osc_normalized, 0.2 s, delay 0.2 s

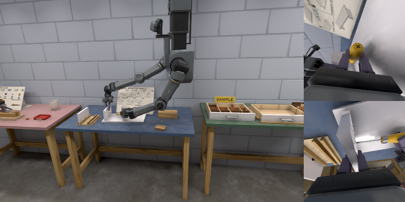R 691 -189 105, 8 41 -91, -98 19 0, 22. L 543 -155 57, 37 -84 -40, -3 42 -91, 30. Base. Camera 364 1533 748, -7 -94 -32, -100 9 -4

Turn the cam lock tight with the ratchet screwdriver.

[0.000, 0.000, 0.000, 0.000, 0.000, 0.000, 1.00, 0.002, 0.001, 0.000, 0.397, -0.073, -0.034, 1.00, 0.000, 0.000, 0.000]
